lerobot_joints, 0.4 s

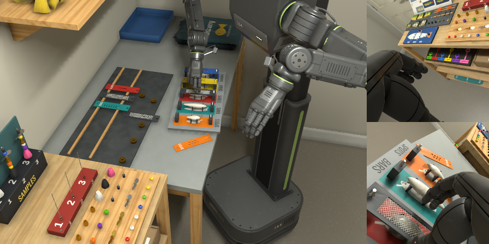R joints -12 75 -54 134 6 -27 30, 224 -190 897, 1 2 -100, 60 80 2, 49, tips 12 9 105, 20 70 106, 5 70 106, -9 34 55, -18 33 50. L joints 116 104 -101 136 -109 77 -137, 381 389 1206, 0 0 -100, -99 -17 0, 81, tips 13 10 103, 18 -89 104, 3 -90 105, -11 -90 102, -24 -88 86. Torso joints 874. Base. Camera 958 1016 1963, -35 -65 -67, -87 49 -2
{"right_j1.pos": -11.6, "right_j2.pos": 74.9, "right_j3.pos": -53.9, "right_j4.pos": 133.7, "right_j5.pos": 6.3, "right_j6.pos": -26.6, "right_j7.pos": 29.8, "right_grip.pos": 61, "right_thumb_x.pos": 12.2, "right_thumb_y.pos": 8.7, "right_thumb_z.pos": 104.7, "right_index_x.pos": 20.4, "right_index_y.pos": 69.9, "right_index_z.pos": 105.5, "right_middle_x.pos": 5.1, "right_middle_y.pos": 70.2, "right_middle_z.pos": 105.5, "right_ring_x.pos": -8.5, "right_ring_y.pos": 33.6, "right_ring_z.pos": 55.4, "right_little_x.pos": -18.1, "right_little_y.pos": 32.7, "right_little_z.pos": 50.0, "left_j1.pos": 115.8, "left_j2.pos": 103.9, "left_j3.pos": -100.8, "left_j4.pos": 135.9, "left_j5.pos": -109.0, "left_j6.pos": 76.9, "left_j7.pos": -137.1, "left_grip.pos": 100, "left_thumb_x.pos": 12.7, "left_thumb_y.pos": 10.3, "left_thumb_z.pos": 103.3, "left_index_x.pos": 17.7, "left_index_y.pos": -89.0, "left_index_z.pos": 104.3, "left_middle_x.pos": 3.3, "left_middle_y.pos": -89.5, "left_middle_z.pos": 105.2, "left_ring_x.pos": -10.5, "left_ring_y.pos": -90.1, "left_ring_z.pos": 102.1, "left_little_x.pos": -23.7, "left_little_y.pos": -87.9, "left_little_z.pos": 85.7, "t1.pos": 873.7, "forward.pos": 0.0, "left.pos": 0.0, "turn_left.pos": 0.0}

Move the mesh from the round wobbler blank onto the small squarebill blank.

{"right_j1.pos": -11.2, "right_j2.pos": 72.3, "right_j3.pos": -54.8, "right_j4.pos": 129.8, "right_j5.pos": 6.2, "right_j6.pos": -25.1, "right_j7.pos": 28.2, "right_grip.pos": 61, "right_thumb_x.pos": 12.3, "right_thumb_y.pos": 8.8, "right_thumb_z.pos": 104.7, "right_index_x.pos": 20.4, "right_index_y.pos": 69.3, "right_index_z.pos": 105.5, "right_middle_x.pos": 5.1, "right_middle_y.pos": 70.4, "right_middle_z.pos": 105.5, "right_ring_x.pos": -8.6, "right_ring_y.pos": 33.6, "right_ring_z.pos": 55.4, "right_little_x.pos": -17.9, "right_little_y.pos": 32.7, "right_little_z.pos": 50.1, "left_j1.pos": 115.8, "left_j2.pos": 103.9, "left_j3.pos": -100.8, "left_j4.pos": 135.9, "left_j5.pos": -109.0, "left_j6.pos": 76.9, "left_j7.pos": -137.1, "left_grip.pos": 100, "left_thumb_x.pos": 12.7, "left_thumb_y.pos": 10.4, "left_thumb_z.pos": 103.3, "left_index_x.pos": 17.7, "left_index_y.pos": -89.0, "left_index_z.pos": 104.3, "left_middle_x.pos": 3.3, "left_middle_y.pos": -89.5, "left_middle_z.pos": 105.2, "left_ring_x.pos": -10.5, "left_ring_y.pos": -90.1, "left_ring_z.pos": 102.1, "left_little_x.pos": -23.7, "left_little_y.pos": -87.9, "left_little_z.pos": 85.7, "t1.pos": 873.7, "forward.pos": 0.1, "left.pos": 0.3, "turn_left.pos": 0.0}
